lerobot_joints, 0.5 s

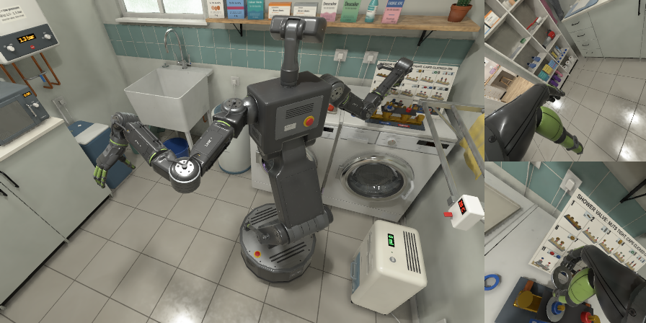R joints 1 51 80 76 25 -94 -22, 170 -791 1014, 2 1 -100, 63 -77 0, 45, tips 16 14 124, 24 74 125, 6 74 125, -10 42 58, -21 41 53. L joints 100 134 -82 111 53 -98 72, 75 697 1084, 0 -1 -100, 24 -97 1, 96, tips 15 12 123, 21 -106 124, 4 -106 125, -13 -107 122, -28 -104 102. Torso joints 471. Base. Camera -689 468 1700, 68 -25 -68, -39 -92 -5
{"right_j1.pos": 1.3, "right_j2.pos": 51.5, "right_j3.pos": 80.5, "right_j4.pos": 76.3, "right_j5.pos": 25.3, "right_j6.pos": -93.6, "right_j7.pos": -21.8, "right_grip.pos": 47, "right_thumb_x.pos": 15.7, "right_thumb_y.pos": 14.0, "right_thumb_z.pos": 124.2, "right_index_x.pos": 24.3, "right_index_y.pos": 74.2, "right_index_z.pos": 125.2, "right_middle_x.pos": 6.3, "right_middle_y.pos": 73.9, "right_middle_z.pos": 125.3, "right_ring_x.pos": -9.6, "right_ring_y.pos": 42.0, "right_ring_z.pos": 57.7, "right_little_x.pos": -21.5, "right_little_y.pos": 40.8, "right_little_z.pos": 52.5, "left_j1.pos": 100.1, "left_j2.pos": 133.7, "left_j3.pos": -81.9, "left_j4.pos": 110.5, "left_j5.pos": 52.5, "left_j6.pos": -97.7, "left_j7.pos": 72.1, "left_grip.pos": 100, "left_thumb_x.pos": 15.0, "left_thumb_y.pos": 12.0, "left_thumb_z.pos": 123.1, "left_index_x.pos": 21.1, "left_index_y.pos": -105.7, "left_index_z.pos": 124.2, "left_middle_x.pos": 4.0, "left_middle_y.pos": -106.2, "left_middle_z.pos": 125.3, "left_ring_x.pos": -12.6, "left_ring_y.pos": -106.9, "left_ring_z.pos": 121.5, "left_little_x.pos": -28.1, "left_little_y.pos": -104.4, "left_little_z.pos": 102.2, "t1.pos": 470.9, "forward.pos": 0.0, "left.pos": 0.0, "turn_left.pos": 0.0}

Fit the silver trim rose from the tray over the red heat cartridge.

{"right_j1.pos": -7.8, "right_j2.pos": 59.9, "right_j3.pos": 98.7, "right_j4.pos": 57.6, "right_j5.pos": 24.0, "right_j6.pos": -88.8, "right_j7.pos": -35.7, "right_grip.pos": 31, "right_thumb_x.pos": 16.1, "right_thumb_y.pos": 21.9, "right_thumb_z.pos": 123.3, "right_index_x.pos": 23.8, "right_index_y.pos": 70.6, "right_index_z.pos": 124.7, "right_middle_x.pos": 6.3, "right_middle_y.pos": 69.5, "right_middle_z.pos": 124.3, "right_ring_x.pos": -9.7, "right_ring_y.pos": 42.1, "right_ring_z.pos": 57.5, "right_little_x.pos": -20.7, "right_little_y.pos": 40.7, "right_little_z.pos": 53.1, "left_j1.pos": 100.0, "left_j2.pos": 133.6, "left_j3.pos": -81.9, "left_j4.pos": 110.5, "left_j5.pos": 52.5, "left_j6.pos": -97.8, "left_j7.pos": 72.2, "left_grip.pos": 100, "left_thumb_x.pos": 15.0, "left_thumb_y.pos": 12.0, "left_thumb_z.pos": 123.1, "left_index_x.pos": 21.1, "left_index_y.pos": -105.6, "left_index_z.pos": 124.2, "left_middle_x.pos": 4.0, "left_middle_y.pos": -106.2, "left_middle_z.pos": 125.3, "left_ring_x.pos": -12.6, "left_ring_y.pos": -106.9, "left_ring_z.pos": 121.5, "left_little_x.pos": -28.2, "left_little_y.pos": -104.3, "left_little_z.pos": 102.2, "t1.pos": 470.9, "forward.pos": -0.2, "left.pos": 0.0, "turn_left.pos": 0.0}
